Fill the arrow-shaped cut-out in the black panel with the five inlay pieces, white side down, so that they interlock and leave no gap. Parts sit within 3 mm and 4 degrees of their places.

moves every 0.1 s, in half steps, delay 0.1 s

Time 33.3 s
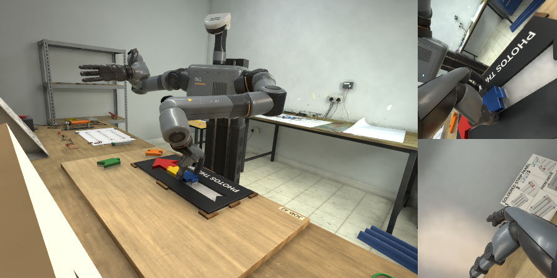C515 R397499475503502400401514498096t517487622i529606624m506607625r482607621e398517604 L488578428476594525438505422030t517487624i526426625m506455563r486457556e553515444

L498482504500498500500t500502500i500498500
L493468511500496500500t500502500i500498500
L482458527499490498500t500505500i501493500m500500502r500501502
L465456547497482495500t500509500i501488500m500500506r500501505e507478496
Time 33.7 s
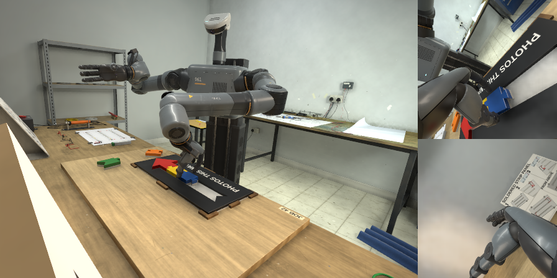C515 R397499475503503400401514498096t517487622i529606624m506607625r482607621e398517604 L486573430476594524440505420034t516490624i526424625m506455563r486457556e555513443

L452464564497474495500t500507500r500503506e508482498
L445472575497470495500t500502500m500500506r500502506e503490498
L440482583496468493500m500500505r500501505e497494499
L438488584496468493500m500501505r500500504e488498500
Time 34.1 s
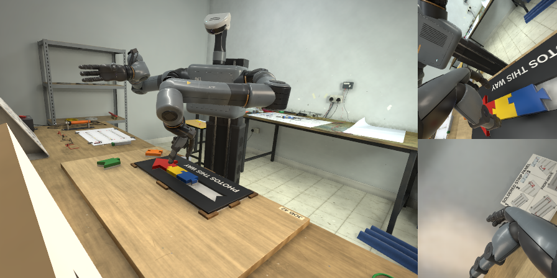C515 R397499475503502400401514498096t517487622i529606624m506607625r482607621e398517604 L476566444476596516458505410045t516496624i527413625m506456570r487460563e555510443

L438494584499468494500e487500501
L438500584499468494500m500500502e475502501
L438502584498466492500e473502502
L436504583499466494500e467502503
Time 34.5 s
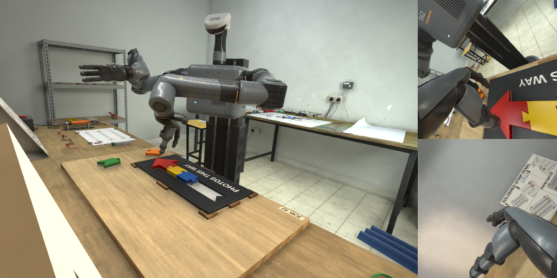C515 R397499475503502400401514498096t517487622i529606624m506607625r482607621e398517604 L462565462479597508481504402044t517495624i527413625m506456574r487460566e550509443

L436508583499468494500
L437512582499468494500
L446514572499470494500
L454514560500476496500
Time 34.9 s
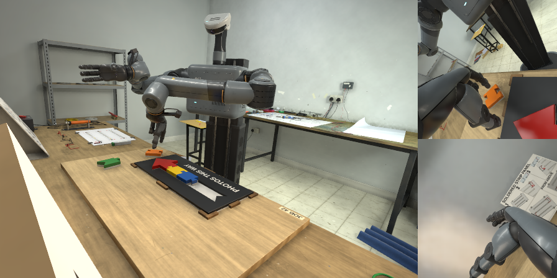C515 R397499475503502400401514498096t517487622i529606624m506607625r482607621e398517604 L449566480484599502506503400044t517495624i527413625m506456575r487460566e541510445

L468514540499482498500e474500507
L480512526500488500500e481496504
L491508512
hold
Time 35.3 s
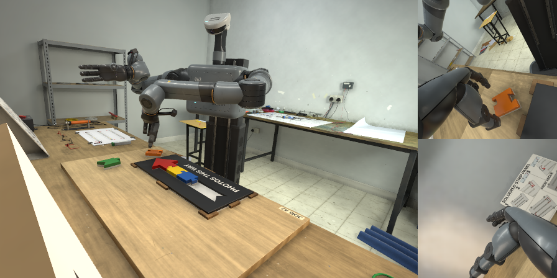C515 R397499475503502400401514498096t517487622i529606624m506607625r482607621e398517604 L443569488486599500518503402044t517495624i527413625m506456575r487460566e536510446

hold
hold
L510500501t500497500i500503500
L519506500
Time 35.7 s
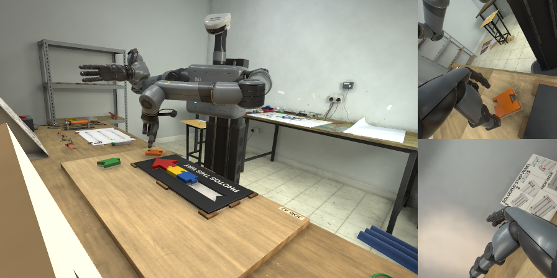C515 R397499475503502400401514498096t517487622i529606624m506607625r482607621e398517604 L443569488486599501518503402044t517495624i527413625m506456575r487460566e537510446

L516524500
L507540500t500498500i500502500
L503540501t500498500
L500530500i500504500
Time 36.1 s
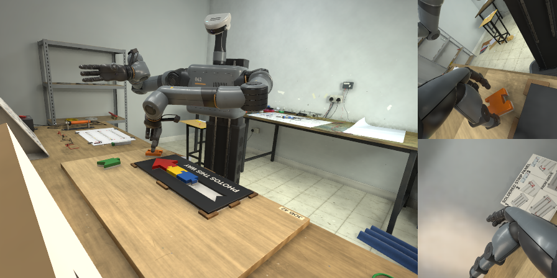C515 R397499475503503400401514498096t517487622i529606624m506607625r482607621e398517604 L446576488486599501518503402039t517492624i527416625m506456575r487460566e539514446

L500520500t500498500
L500512500t500498500i500504500
L500506500t500498500i499505500
Lt500497500i500505500
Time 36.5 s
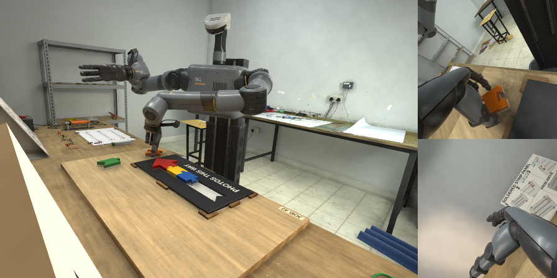C515 R397499475503502400401514498096t517487622i529606624m506607625r482607621e398517604 L445579488486599501518503402035t517490624i526421625m506456575r487460566e539515446

Li499505500
Lt500497500i499507500
Lt500497500i499506500
Lt500498500i500504499
Lt501493499i500507498m500500498r500500498
